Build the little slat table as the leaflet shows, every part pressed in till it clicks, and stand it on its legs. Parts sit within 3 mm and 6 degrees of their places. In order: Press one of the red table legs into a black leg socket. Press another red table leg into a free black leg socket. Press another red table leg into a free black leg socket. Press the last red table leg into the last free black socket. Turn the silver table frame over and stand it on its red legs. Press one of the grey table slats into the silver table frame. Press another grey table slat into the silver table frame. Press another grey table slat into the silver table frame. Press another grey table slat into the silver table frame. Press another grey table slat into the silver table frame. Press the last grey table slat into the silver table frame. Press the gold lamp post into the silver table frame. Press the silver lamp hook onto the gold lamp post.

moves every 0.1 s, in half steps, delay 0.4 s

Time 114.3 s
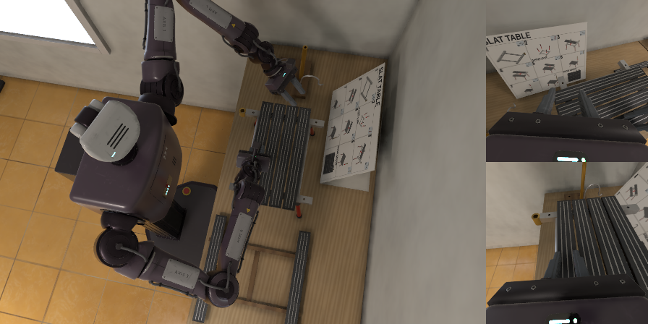C571 R493832377515567572598500479024e464778253 L530805411558570460444500417045e430710456

hold
hold
R498486496
R498464492498500499510
R507446468
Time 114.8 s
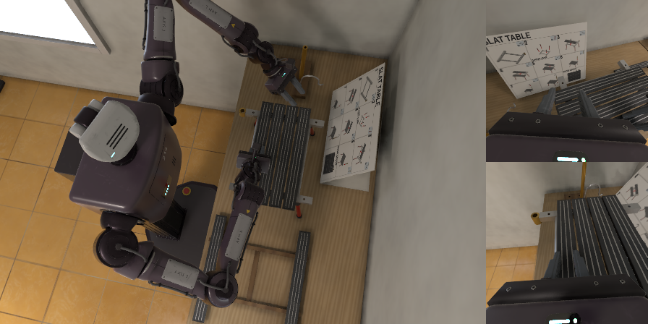C571 R493833377515566573598500480024e464779253 L530805411559570460444500417045e430710456

R513450437497500501521
R519458414
R523474405497500501527
R525488401497500501500
R528500401496500502504
R528510403
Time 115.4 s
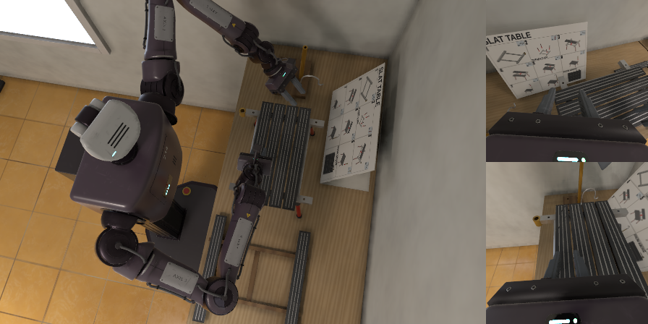C571 R496822368515568572598500479029e463772243 L530805411558570460444499417045e430710456

R528518403497498501500
R526522402
R528526403498500499500
R527530405
R527532405497500501504
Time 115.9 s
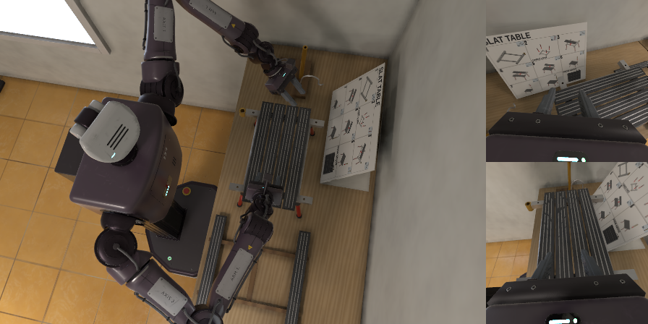C571 R503821343515569570598500479055e455767229 L530805411559570460444500417045e430710456

R526534407
R526536407
R523540407
R523540407497500501497
R522542409
